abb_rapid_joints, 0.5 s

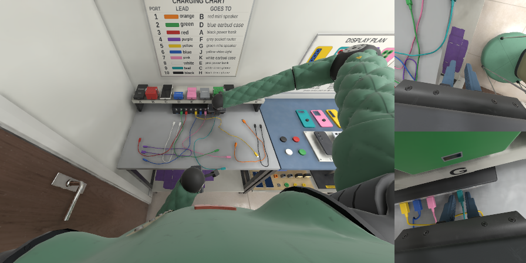R joints 87 44 -123 106 44 -55 95, 769 -246 837, 44 -8 -90, -17 -99 0, 22. L joints -13 11 -49 137 -8 -101 -51, 336 -61 845, 28 -18 -94, -95 10 -30, 21. Torso joints 801. Base. Head -9 54. Camera 131 -15 1549, 57 -9 -82, -16 -99 0
T_ROB_R: MoveAbsJ [86.8,44.0,-123.1,106.5,43.9,-55.5,95.3], vmax, fine, tool0;
T_ROB_R: g_MoveTo 21.5;
T_ROB_L: MoveAbsJ [-12.9,10.6,-49.0,136.9,-8.5,-101.4,-51.1], vmax, fine, tool0;
T_ROB_L: g_MoveTo 21.0;
Set_torso [800.6];
Set_base [0.0,0.0,0.0];
Set_head [-9.4,54.3];

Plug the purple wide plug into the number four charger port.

T_ROB_R: MoveAbsJ [90.2,48.9,-124.5,117.6,42.7,-56.8,90.5], vmax, fine, tool0;
T_ROB_L: MoveAbsJ [-12.9,10.7,-49.1,136.9,-8.5,-101.2,-51.0], vmax, fine, tool0;
Set_torso [802.1];
Set_base [-0.1,0.0,0.0];
